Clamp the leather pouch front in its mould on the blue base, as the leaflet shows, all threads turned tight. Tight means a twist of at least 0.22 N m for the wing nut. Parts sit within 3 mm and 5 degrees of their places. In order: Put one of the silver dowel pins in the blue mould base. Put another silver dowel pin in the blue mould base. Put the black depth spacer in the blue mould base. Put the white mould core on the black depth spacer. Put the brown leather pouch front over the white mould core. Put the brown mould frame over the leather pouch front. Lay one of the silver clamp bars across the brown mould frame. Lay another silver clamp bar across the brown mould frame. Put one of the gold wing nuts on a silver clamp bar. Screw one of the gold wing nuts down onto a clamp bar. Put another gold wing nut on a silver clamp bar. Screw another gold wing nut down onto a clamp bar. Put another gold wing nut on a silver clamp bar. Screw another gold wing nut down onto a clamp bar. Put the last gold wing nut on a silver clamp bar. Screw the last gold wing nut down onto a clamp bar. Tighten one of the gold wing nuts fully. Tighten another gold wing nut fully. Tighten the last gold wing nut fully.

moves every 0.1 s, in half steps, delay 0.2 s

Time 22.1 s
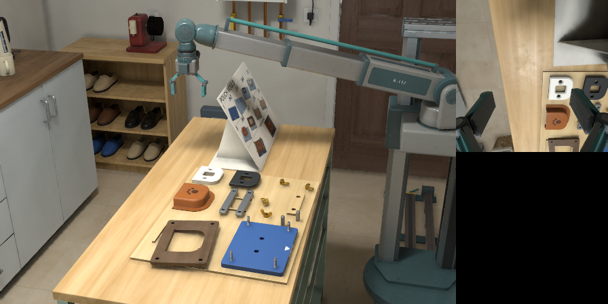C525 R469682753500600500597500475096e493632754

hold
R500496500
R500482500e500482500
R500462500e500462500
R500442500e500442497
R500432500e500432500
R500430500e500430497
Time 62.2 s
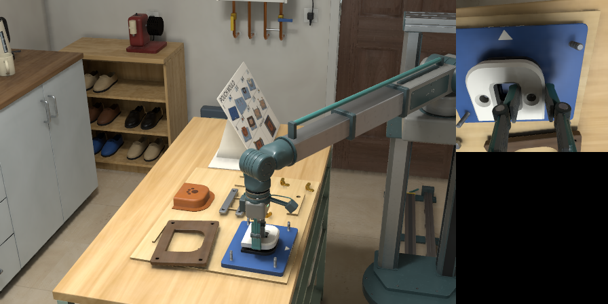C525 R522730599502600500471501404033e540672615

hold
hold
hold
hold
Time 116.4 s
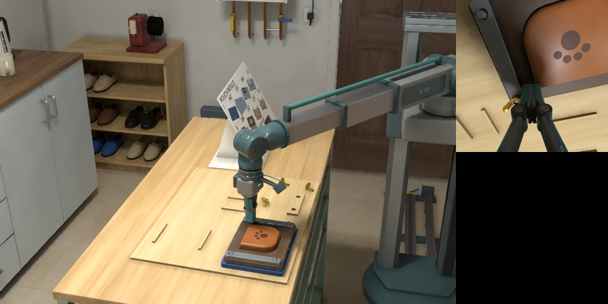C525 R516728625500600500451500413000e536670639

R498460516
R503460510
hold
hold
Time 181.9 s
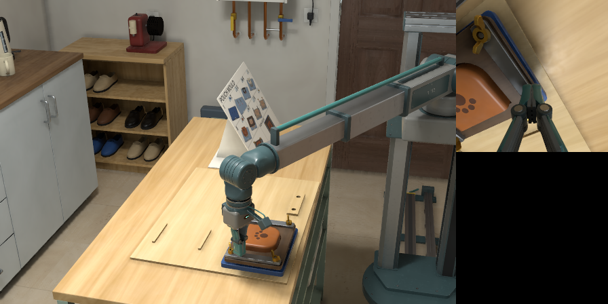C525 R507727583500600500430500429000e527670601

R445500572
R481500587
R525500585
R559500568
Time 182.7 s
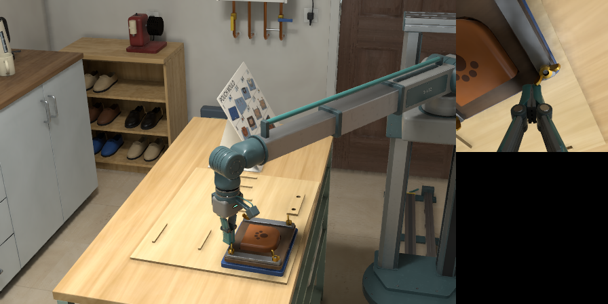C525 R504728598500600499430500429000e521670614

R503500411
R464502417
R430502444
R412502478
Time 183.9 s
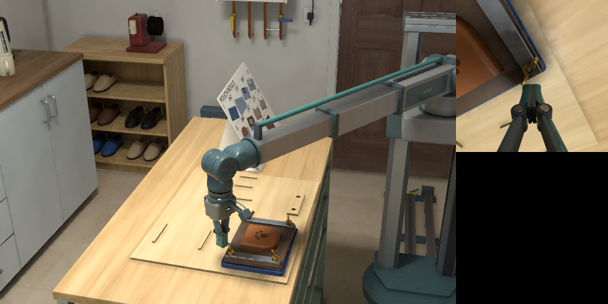C525 R498728596501600499430500429000e517670611

R508462496
R504474498
hold
hold
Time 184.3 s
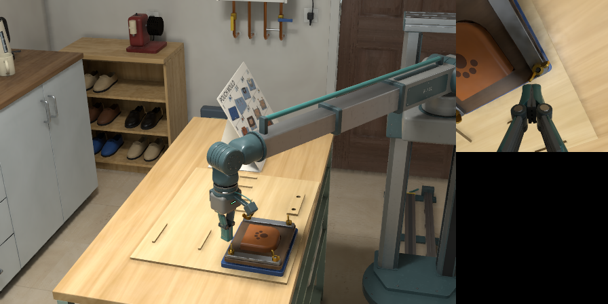C525 R501723596500600500430500429000e520667612

hold
R502494497500480500526
R503492492500456500500
R507490488499422502500
R506494485499396502500
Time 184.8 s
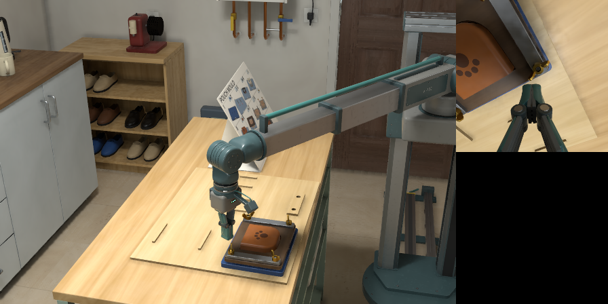C525 R501722596501600500431500428000e520666612

R506498485499376502500
R506500485502366501500
R508502486502360501500
R508504486502358501500
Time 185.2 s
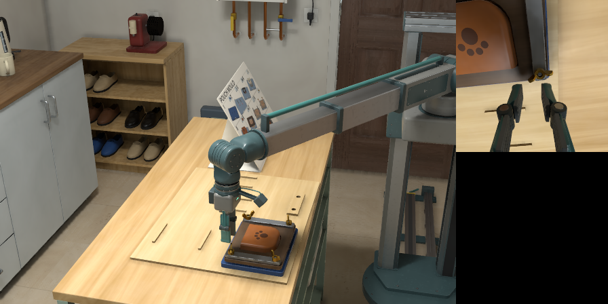C525 R502721594500600499473499404026e521665610

R507506488500356500500
R505508489500358500500
R504510491500360500500
R504512491500366500500
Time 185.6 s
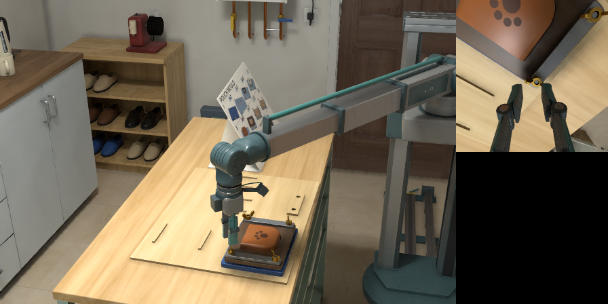C525 R503722591500600500547500412026e522665607

R503514492500380500500
R504516495500398500500
R501520498500428500500
R500524500500456500500
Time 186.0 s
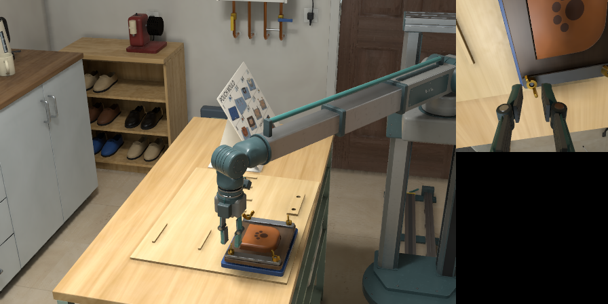C525 R503723590500600500594500465026e523666606

R500520500500478500500
hold
hold
hold
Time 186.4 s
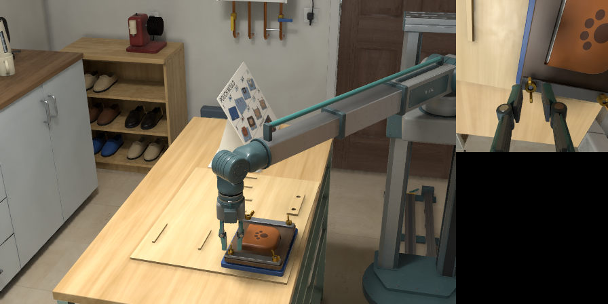C525 R504727590500600500600500497026e523670606

hold
R497500500500500500474
R496502502
hold
R497502500500508500500
R500500500500542500500
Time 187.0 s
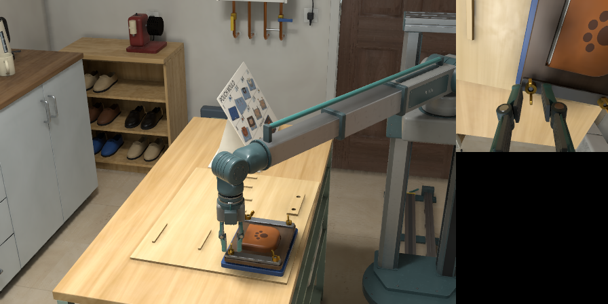C525 R503727590500600500600500499025e522670606

R500500500500580500500
R500500500500612500500
R500498500500628500500
R500498500500634500500
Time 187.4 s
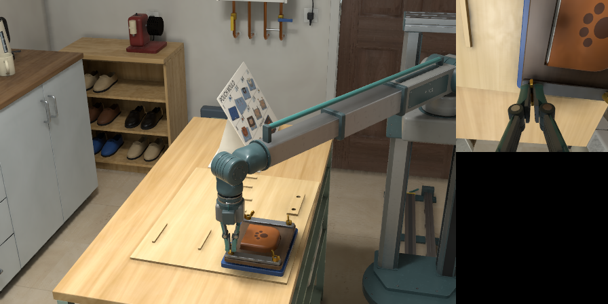C525 R503728590500600500598500482004e522670606

R500498500500636500500
R500498500500636500500
R500498500500636500500
R500498500500636500500
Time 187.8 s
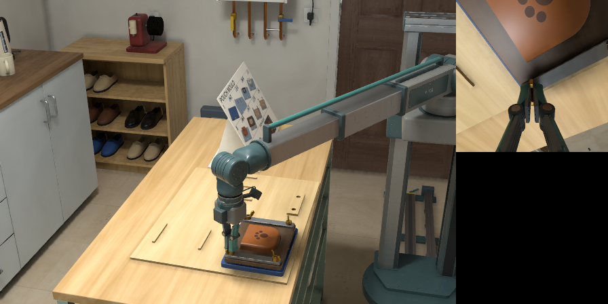C525 R503728590500600500564500423003e522670606

R500498500500630500500
R499498502500600500500
R499498502500566500500
hold
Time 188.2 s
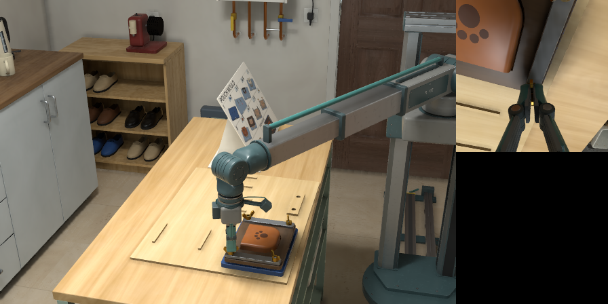C525 R503728590500600500496500400003e523670606

hold
hold
hold
hold
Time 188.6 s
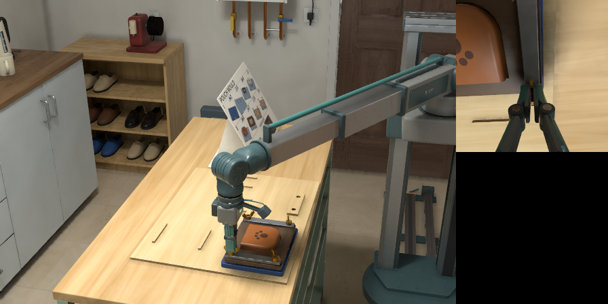C525 R503728590500600500469500405003e522670606

R499498502500502500520
hold
hold
hold
hold
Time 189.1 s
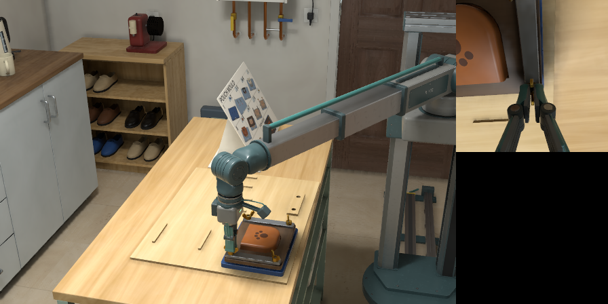C525 R503727590500600500468500405009e522670606

hold
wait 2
R502476501
R504454508500498500500
R511440535500486500500
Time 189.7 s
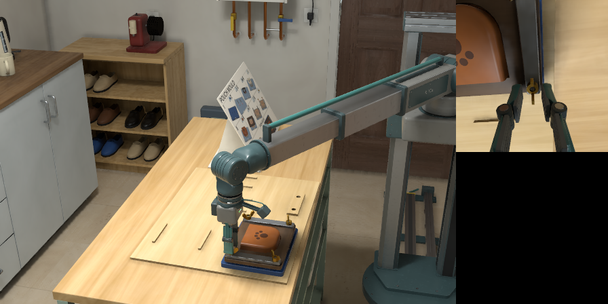C525 R503727590500600500468500405026e522670606

R521444570500472500500
R530462601500452500500
R538478621500434500500
R541490631500422500500
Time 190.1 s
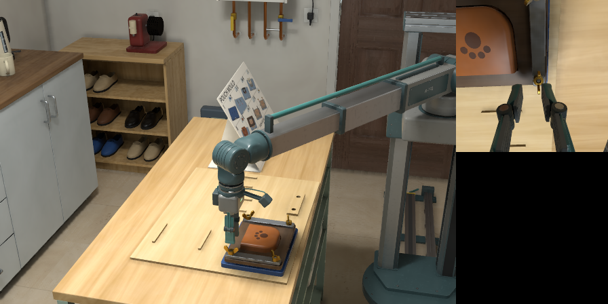C525 R504720594500600500473500404026e524663610

R541498634500416500500
R541506631501420498500
R539514623501426498500
R531532600503442500500
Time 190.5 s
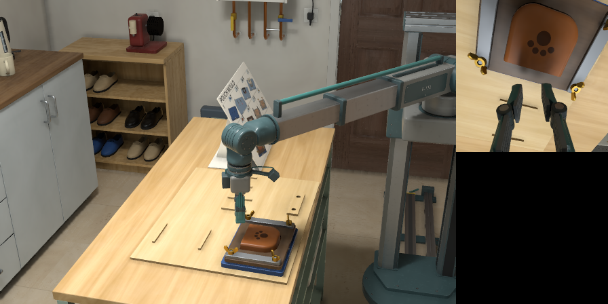C525 R510717614500600500511500401026e531661629

R521548570500458500500
R511554540
R504550518
R502534507
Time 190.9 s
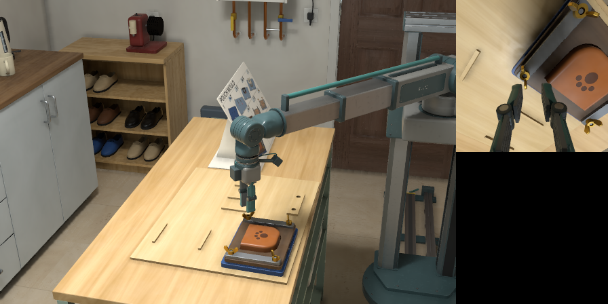C525 R516721631500600500544500410026e537664644

hold
hold
hold
hold
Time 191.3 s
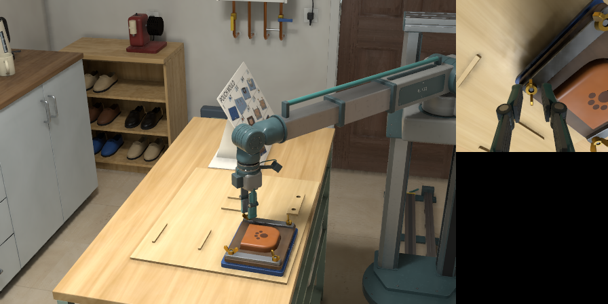C525 R516727633500600500548500413026e537670647

R498500499502498501474
R498500499502496501500
hold
R498500499500504500500
R498500499500540500500
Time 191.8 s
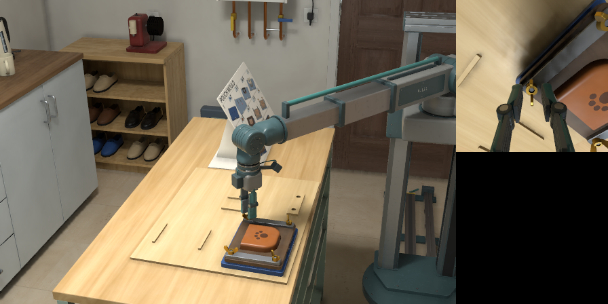C525 R516728633500600500549500413023e537670647

R500500500500580500500
R500498500500612500500
R500498500500628500500
R500498500500634500500
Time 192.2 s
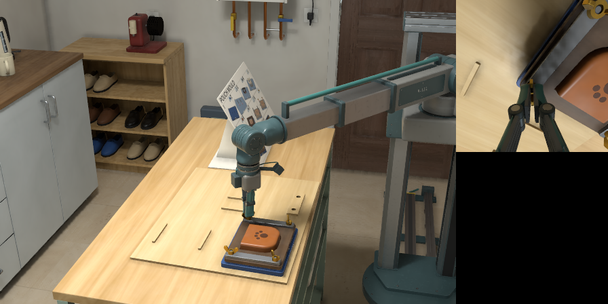C525 R516728633500600500528501404003e537670646

R500498500500636500500
R500498500500638500500
R500498500500638500500
R500498500500638500500
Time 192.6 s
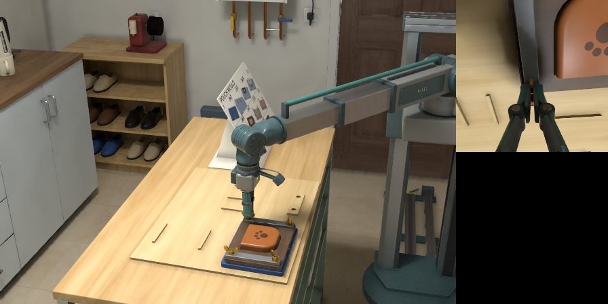C525 R516728633500600501458501409003e537670646

R500498500500636500500
R500498500500636500500
R500498500500632500500
R500498500500602500500
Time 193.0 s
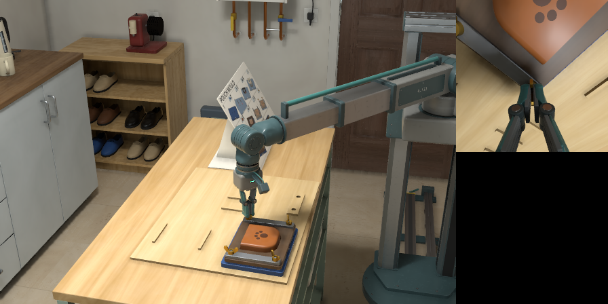C525 R516728633501600500408501461003e537670646

R500498500500566500500
hold
R500498500500514500500
hold
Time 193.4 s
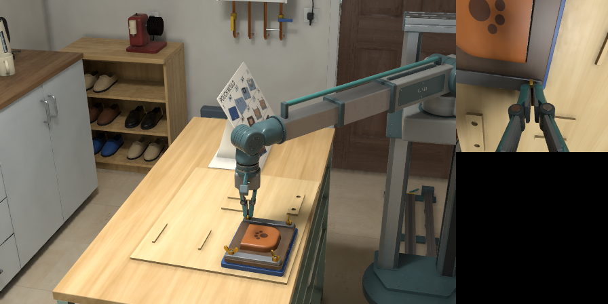C525 R516728633501600500401501512003e537670647

hold
hold
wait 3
R500496500
hold
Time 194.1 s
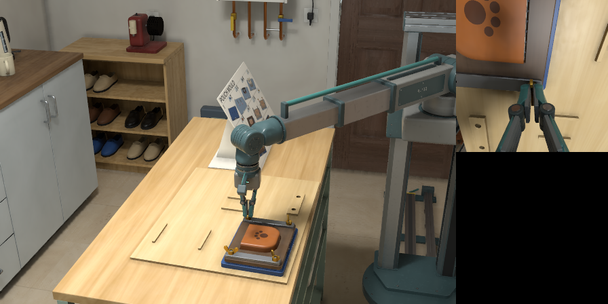C525 R516728633501600500401501516003e537670647

hold
R500496500500542500500
R500496500500576500500
R500496500500580500500
R500496500500558500500
hold
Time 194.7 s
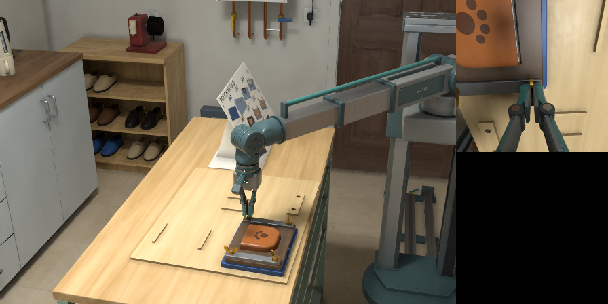C525 R516728633501600500407501537003e537670647

hold
R501496498500508500500
hold
hold
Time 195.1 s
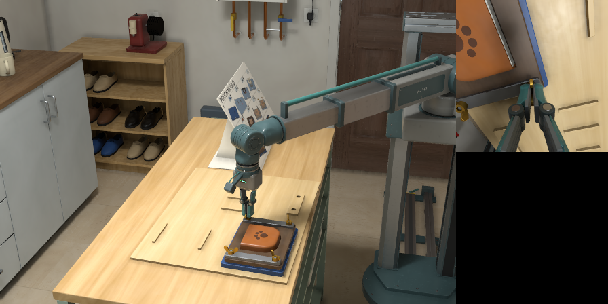C525 R516728633501600500415501552003e537670647

hold
R500500500500500500500
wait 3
R500500500500500500520
hold
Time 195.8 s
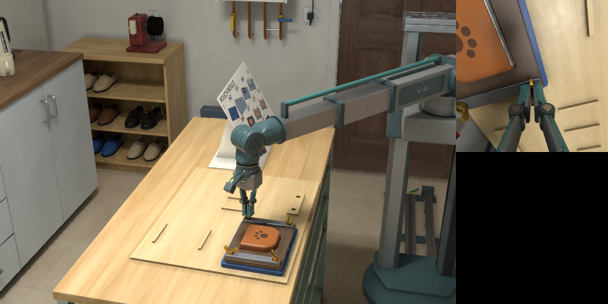C525 R516728633501600500415501553003e537670647

hold
hold
hold
hold
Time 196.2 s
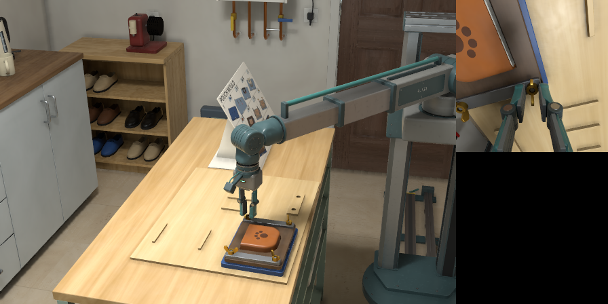C525 R516728633501600500415501553025e537670647

hold
hold
R500500500500502500500
R500502500
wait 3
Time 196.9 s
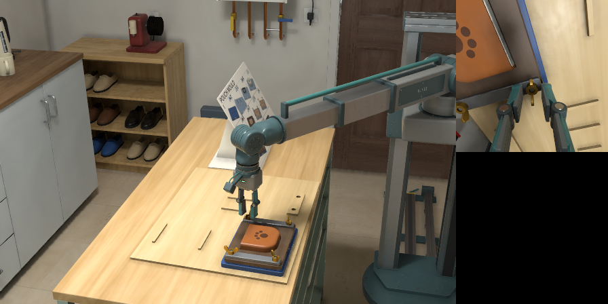C525 R516728633501600500415501553026e537670647

R506476499500496500500
R512456497500486500500
R525450493499452502500
R536462491499414502500
R541478488499382502500
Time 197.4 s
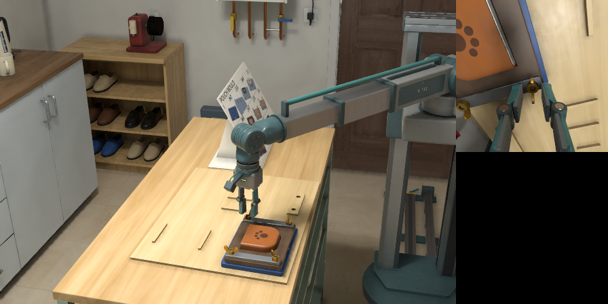C525 R517725633501600500415501552026e537668647

R541488488500366500500
R538494488500358500500
R537496490500356500500
R534498490500354500500
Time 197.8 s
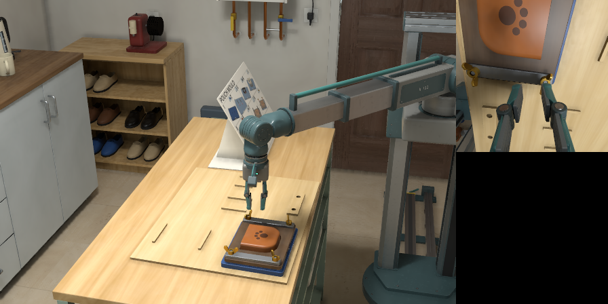C525 R522720631500600499400500501026e543664646

R534498490500354500500
R534500490500354500500
R533500492500356500500
R531500491499356502500
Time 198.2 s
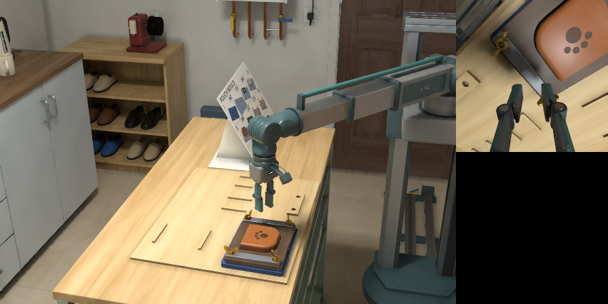C525 R528720629500600500428500430026e548663644

R531500491499354502500
R533500489500354500500
R534502490500354500500
R534502490500354500500
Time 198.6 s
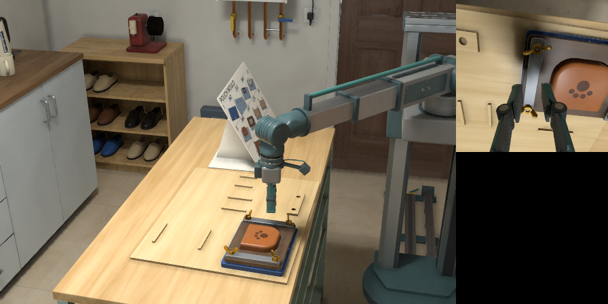C525 R533720628500600500498500400026e553664643

R536504491500356500500
R537506490500358500500
R537510490500362500500
R534516490500376500500
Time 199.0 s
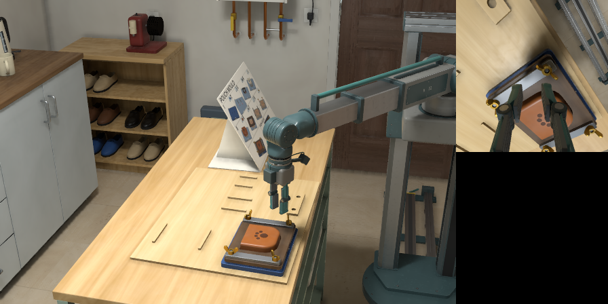C525 R538720626500600500570499428026e558664642

R529522491500394500500
R519530494500428500500
R510534497500458500500
R504528498
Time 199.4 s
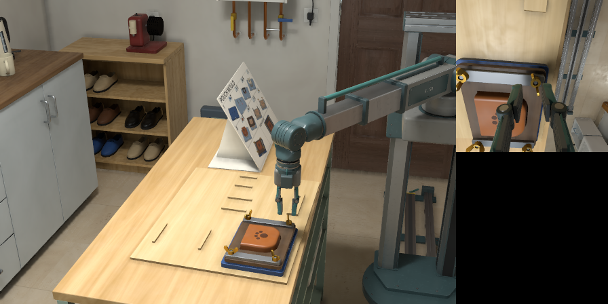C525 R544722625500600500599500490026e563666641

hold
hold
hold
hold
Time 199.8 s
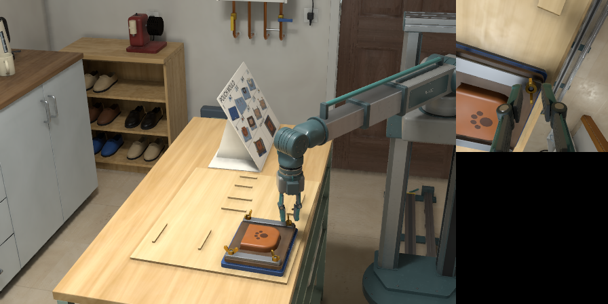C525 R545727624501600500600499508026e564669641

R499502502500498500474
hold
R497502500500496503500
R497502500500506503500
R500502500500544500500
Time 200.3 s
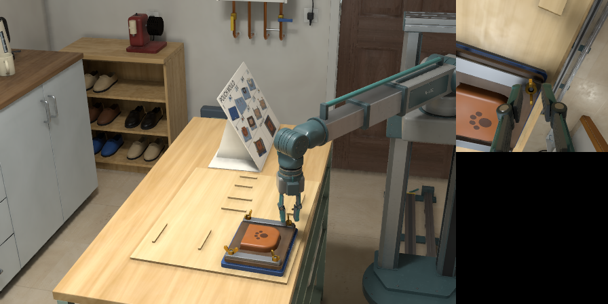C525 R545727624500600500600499509025e564670641

R500500500500588500500
R500500500500624500500
R500500500500640500500
R500500500500648500500
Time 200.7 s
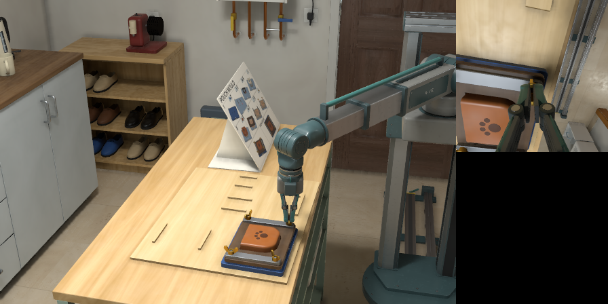C525 R545727624500600500599500483003e564670641

R500500500500650500500
R499500502500650500500
R499500502500644500500
R499500502500610500500
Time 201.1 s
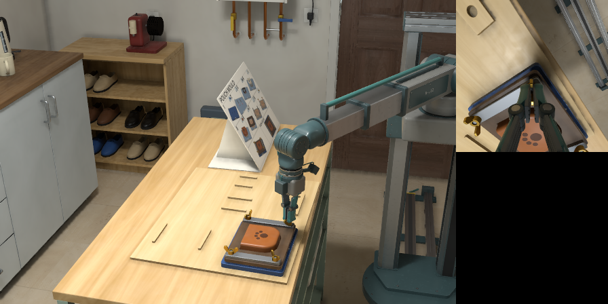C525 R545727624500600500558500419003e564670640

R499500502500572500500
hold
hold
hold
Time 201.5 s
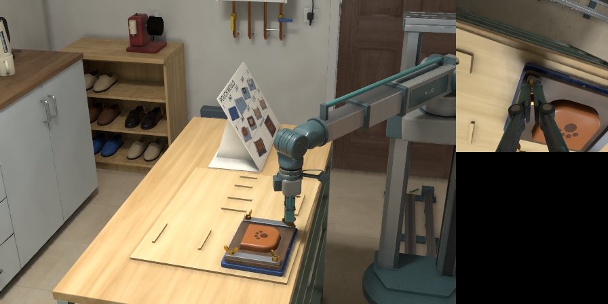C525 R545727624500600500505500400003e564670640

R499500502500504500500
hold
hold
R499500502500536500500
R499500502500566500500
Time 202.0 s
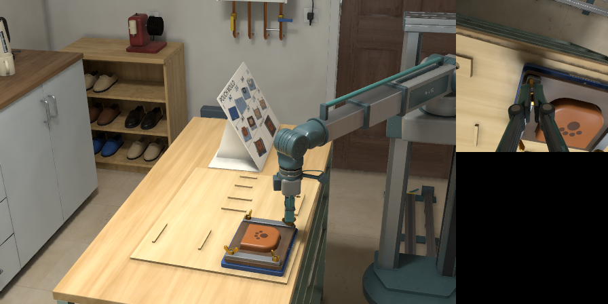C525 R545727624500600500502500400003e564670640

R499500502500572500500
R499500502500554500500
hold
hold
